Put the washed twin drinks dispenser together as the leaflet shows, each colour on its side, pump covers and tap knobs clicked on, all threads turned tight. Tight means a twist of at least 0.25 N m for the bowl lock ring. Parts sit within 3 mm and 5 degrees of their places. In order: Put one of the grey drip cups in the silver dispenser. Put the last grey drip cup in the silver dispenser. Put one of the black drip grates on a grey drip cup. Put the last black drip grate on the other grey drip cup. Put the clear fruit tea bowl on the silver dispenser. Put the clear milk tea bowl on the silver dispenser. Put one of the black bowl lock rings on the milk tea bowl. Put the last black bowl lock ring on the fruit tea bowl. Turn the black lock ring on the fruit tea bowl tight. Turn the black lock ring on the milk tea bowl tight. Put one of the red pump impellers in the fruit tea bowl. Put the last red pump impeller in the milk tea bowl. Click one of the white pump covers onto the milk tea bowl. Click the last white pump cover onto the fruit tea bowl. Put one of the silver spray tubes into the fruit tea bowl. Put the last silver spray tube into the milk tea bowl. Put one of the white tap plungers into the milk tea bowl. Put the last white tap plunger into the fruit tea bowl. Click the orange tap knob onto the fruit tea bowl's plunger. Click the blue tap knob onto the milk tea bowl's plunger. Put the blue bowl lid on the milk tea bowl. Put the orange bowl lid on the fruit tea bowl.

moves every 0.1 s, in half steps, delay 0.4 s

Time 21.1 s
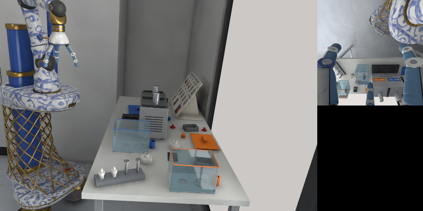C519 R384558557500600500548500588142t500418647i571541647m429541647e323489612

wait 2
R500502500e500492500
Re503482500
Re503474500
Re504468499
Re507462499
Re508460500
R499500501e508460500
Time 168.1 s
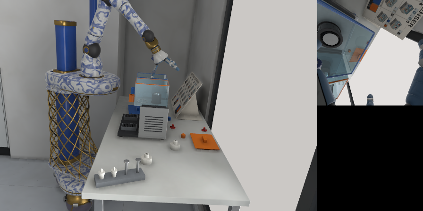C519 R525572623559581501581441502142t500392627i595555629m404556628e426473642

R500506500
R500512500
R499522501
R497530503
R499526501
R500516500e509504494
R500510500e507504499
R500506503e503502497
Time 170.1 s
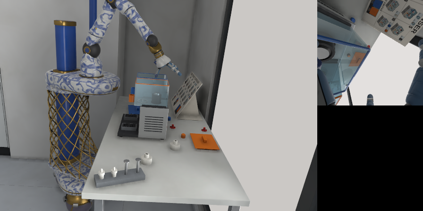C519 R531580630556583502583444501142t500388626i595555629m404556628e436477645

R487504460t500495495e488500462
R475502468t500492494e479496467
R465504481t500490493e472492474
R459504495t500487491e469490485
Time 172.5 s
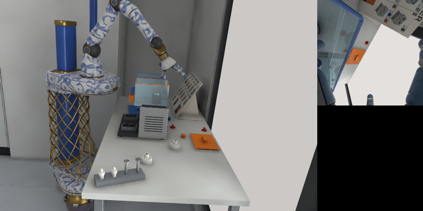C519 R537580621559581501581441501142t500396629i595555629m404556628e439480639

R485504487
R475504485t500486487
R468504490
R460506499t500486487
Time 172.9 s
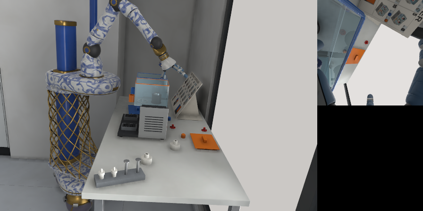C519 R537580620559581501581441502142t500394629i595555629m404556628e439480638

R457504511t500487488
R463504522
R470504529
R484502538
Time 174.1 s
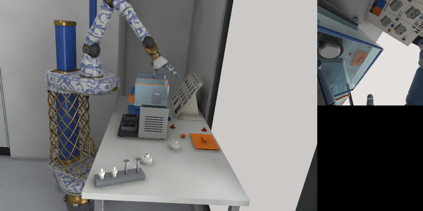C519 R526581628557582501582443502142t500389626i595555629m404556628e433476642

R529500455
R509502449
R491502453
R477504464t500487489
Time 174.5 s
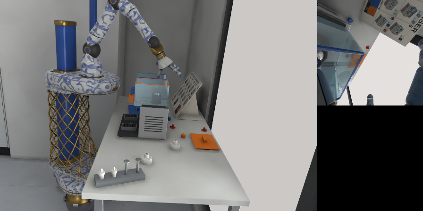C519 R534581629557582502582443498142t500390626i595555629m404556628e439479643

R465504475
R456504489t500485488
R455504508t500485488
R457504522
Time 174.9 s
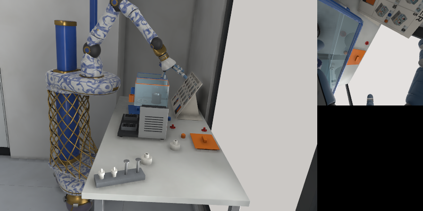C519 R537581620559581501581441500142t500396629i595555629m404556628e439480637

R464504532t500487488
R481504541
R495502544
R506500541
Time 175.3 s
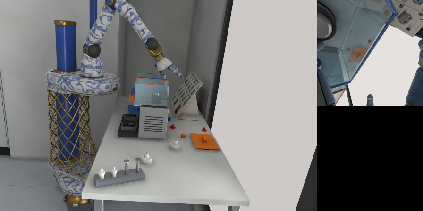C519 R529581617559581501581441504142t500392627i595555629m404556628e432477635

R515500533t500491491
R514490517
R511478509
R507458504t500493492
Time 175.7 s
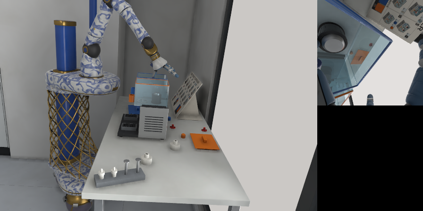C519 R524581624558582501581442504142t500390626i595555629m404556628e430475639

R503436500t500499499
R503418500t500501500
R503414500t500501500
R500430500t500501500
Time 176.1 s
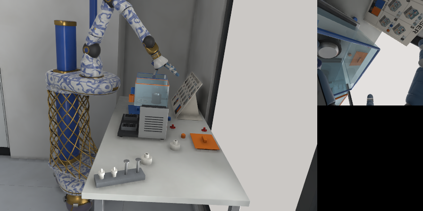C519 R526579627558581502581442503142t500389626i595555629m404556628e429474642

R500454500
R500478500
hold
hold
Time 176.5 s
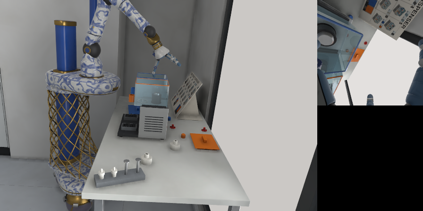C519 R526562627559581501581441502142t500391627i595555629m404556628e421471648

hold
R499500499t500506505i494497504m506496504
R496500499500500503500t500511510i489494508m511493508
R489502497501500507500t500512510i489493508m510494507
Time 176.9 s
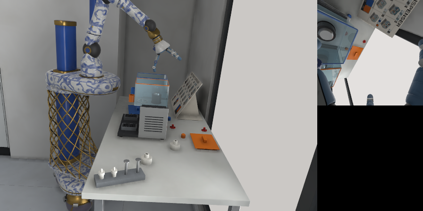C519 R526557627559581501581441502142t500391627i595555629m404556628e420470649

R482506495501498513500t500512509i490494508m510495507
R479508495500498517500t500513508i491495507m509495506
R477510497500500523500t500512507i489494508m511494508
R479510495498500527500t500509506i489494507m510494508
R480510494498500527500t500507503i489494504m509495505
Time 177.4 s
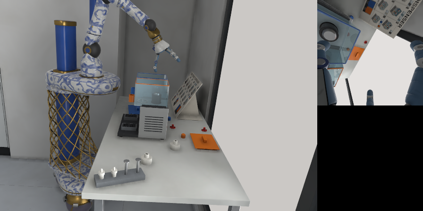C519 R523558626555584502584445502142t500404638i583548638m415549637e420470649

R482510495500500525500t500506502i490494502m511494503
R482512495501500527500t500507500i490494500m511494501
R485514495500498528500t500505500i490494500m510494500
R485516495498498527500t500505500i490494500m510494500
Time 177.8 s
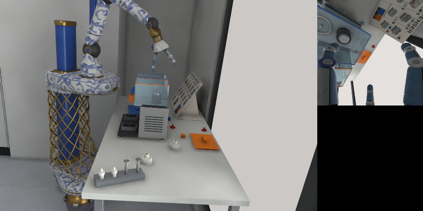C519 R518561625539592501592461503142t500417646i570541646m427542645e423471649

R479518495500500525500t500508500i490494500m510494500
R476522495500500525500t500510500i490494500m510494500
R477526494498500521500t500509500i490494500m510494500
R480530494500500517500t500508500i490494500m510494500
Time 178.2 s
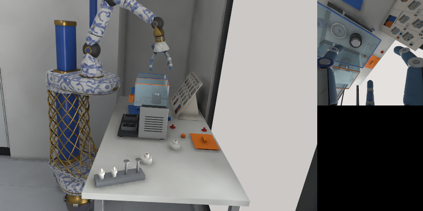C519 R514564624519598501598481504123t500425647i557533647m441534647e430474648

R482528495500500511500t500508500i490494500m510494500
R487522496498500507500t500509500i490494500m510494500
R493514498t500510500i490494500m510494500
R497508500t500510500i496498500m510495500
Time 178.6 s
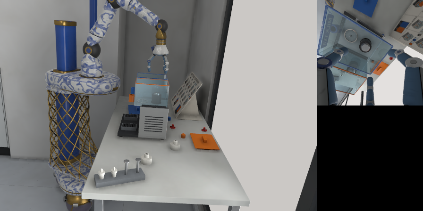C519 R509569623504600500600496504097t500437647i545526647m453527647e435476647

Rt500509500i495498500m504498500
Rt500511500i497498500m504498500
Rt500512500
Rt500504499i493496498m508495498
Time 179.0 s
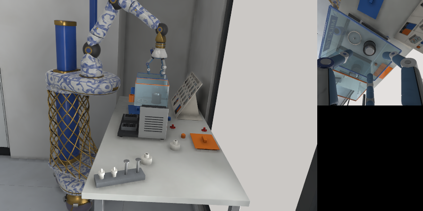C519 R507573622500600500600500504071t500449647i535520647m465520647e437477647

Rt500515495i479488492m521487492
Rt500505499i496498499m504498499
Rt500500501i507504502m493504502
hold
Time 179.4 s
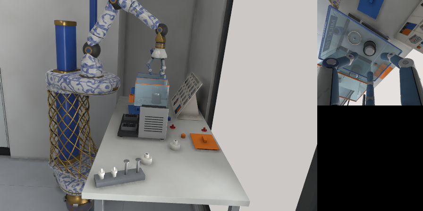C519 R507573622500600500600500504057t500461647i531517646m470518646e437477647

Ri507504502
hold
R500502500
R500508500
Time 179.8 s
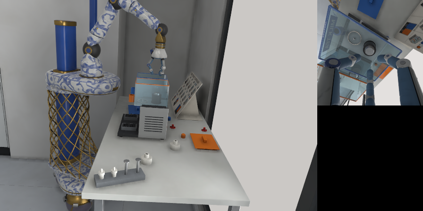C519 R507573622500600500600500504051t500465646i529516646m472516646e437477647

R500516500
R499534499501500501500
R499552499501502501500e525514500
R500564497e530518502
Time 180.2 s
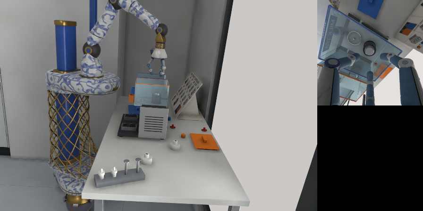C519 R507574622500600500600500504055t500464646i531518647m469518646e437477647

R500566500
R497560500500496500500
R497548500500494500500
R500532500500492500500
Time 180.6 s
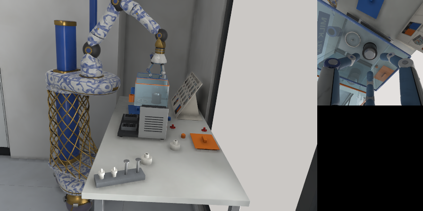C519 R507584622500600500600500503055t500464646i531518647m469518646e442480647

R500518500501490499500
R500510500501490499500
hold
R500502500
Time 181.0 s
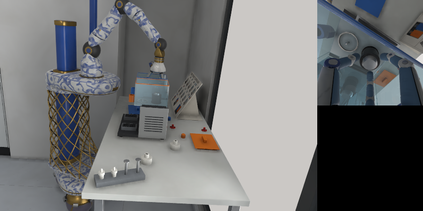C519 R507595622499600500600501507055t500464646i531518647m469518646e447483645

hold
hold
hold
Rt500505500i496498500m504498500
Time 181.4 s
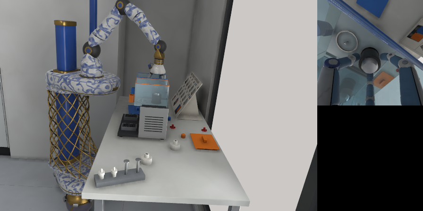C519 R507596622500600501599500511055t500464646i531518647m469518646e447484645

Rt500510500
Rt500505500i496498500m504498500
Rt500499500i499499500m499500500
Rt500515495i482489493m517489493
Rt500530486i466480480m533480480
Rt500539478i457475467m543475468
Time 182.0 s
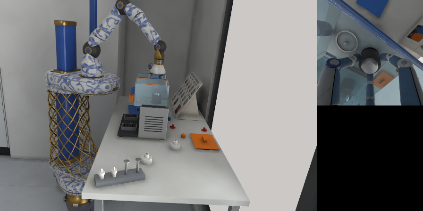C519 R507596622500600501599500511049t500468647i528517647m472517647e447484645

Ri458475468
R500498500499502499500i459475469m541475470
R500498500499508499500m540475470
R503498500500514500500t500537480
R503498500500520500500
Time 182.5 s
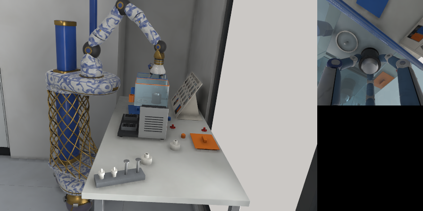C519 R507597622500600501599500511045t500469646i525516646m475516645e447484645

R501496499500522500500m539473470
R500496500500520500500
R501498499500516500500
R501498499500512500500
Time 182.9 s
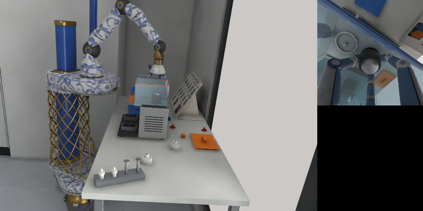C519 R507597622500600501600500504044t500469646i526515646m475517645e448484645

R501496501m538472470
R501496501500504500500
Rm537470470
hold
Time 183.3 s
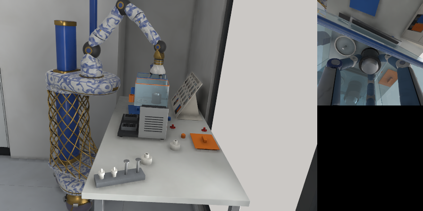C519 R507597622500600501600500491044t500469646i526514646m476517645e448484646

hold
R500496500500496500500t500520492i475487488m522484489
R500496500500488500500t500501500i499500500m501500500
R500498500500486500500t500499500i501500500m500501500
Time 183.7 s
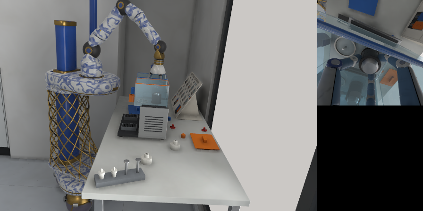C519 R507597622500600501599500489044t500469646i527514646m476517645e448484646

R500498500500486500500t500499500i501500500m500501500
R500498500500490500500t500499500i501499500m500501500
R500496500t500499500i502500500m499501500
R500486500t500499499i503500499m498502499
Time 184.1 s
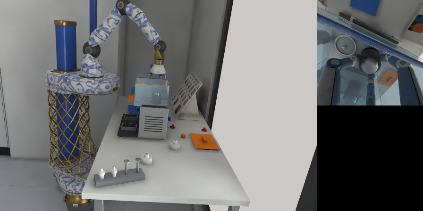C519 R507597622500600500600500497049t500467647i528516646m474518646e448484646

R500472500t500499499
R500444500500498500500i501500500m499501500
R500416500i501501500m499500500
R500404500500498500500i500502501m498499501
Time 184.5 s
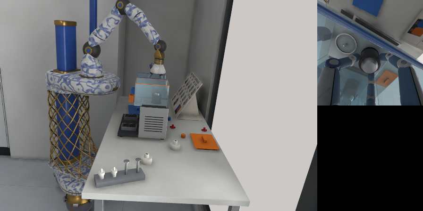C519 R507595622500600500600500501052t500465647i530516646m473519646e447483646

R500408500t500500501m497499501
R500434500501498501500m497499501
R500462500i500501500
R500484500t500499500
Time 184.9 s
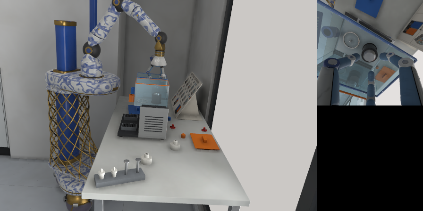C519 R507579622500600500600500502054t500464646i531516646m472520646e439478647

R500496500
hold
hold
R500498492
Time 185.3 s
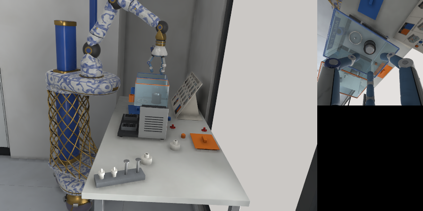C519 R507569622500600501600500503056t500464647i531518647m469518647e436477647

R502494479
R501490452
R501490424
R503494400500498500500
R502502387
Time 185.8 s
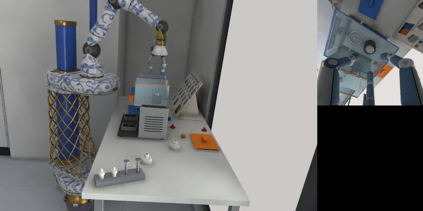C519 R507569621500600501600500503057t500463647i531518647m469518647e436477647

R501510391
R499518407499498499500
R500522436
R501522460
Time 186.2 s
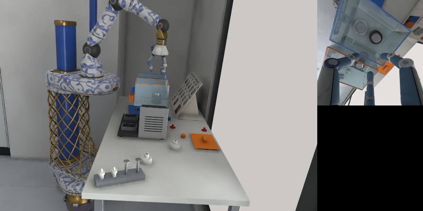C519 R507567603499600501600500504057t500463647i531518647m469518647e441481639

R500516483
R499510496
hold
hold
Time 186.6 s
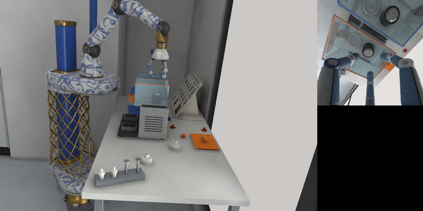C519 R508571586500600501600500505057t500463647i531518647m469518647e446486631

hold
hold
R500500500
hold
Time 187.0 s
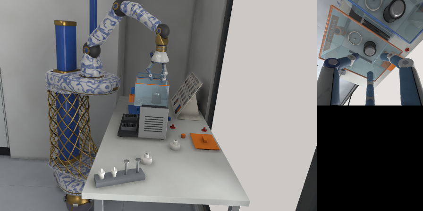C519 R508573584500600500600500505057t500463647i531518647m469518647e446486631

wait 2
R500506500
R500518500500502500500
R501536499
R501552499500502500500
R500564500499502501500e521518499
R499568501e524520499
R500560503499498499500
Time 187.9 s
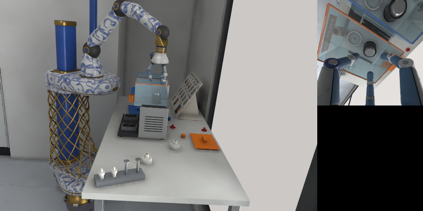C519 R508577584500600501600500504057t500463647i531518647m469518647e447487630

R500548500499494499500
R499530499500492500500
R500518500500490500500
R500510500500492500500
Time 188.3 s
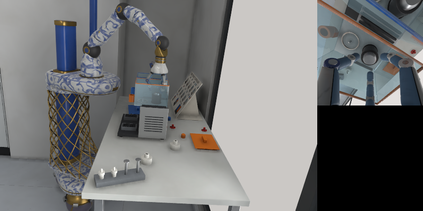C519 R508591584500600500600500504057t500463647i531518647m469518647e452491629

R500506500500494500500
Ri501500500
hold
hold
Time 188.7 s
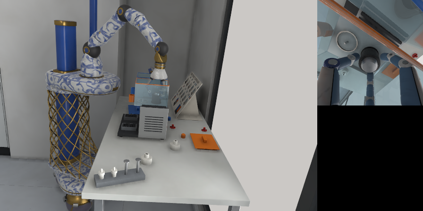C519 R508596584500600500600500510057t500463647i531518647m469518647e453493628

Rt500506500i496497500m504497500
Rt500511500i491495500
Rt500505500i496497500m504497500
Rt500499500i499499500m505497500
R500500500t500498499i501500500
Rt500511497i489494496m509495497
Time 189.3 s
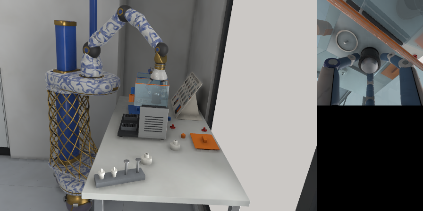C519 R508597584500600500599500511052t500466647i529517647m471517647e453493627

Rt500527490i472484486m525486487
Rt500537481i459476470m540477470
R500500500500504500500t500538479i457474466m543475466
R501498501500508500500
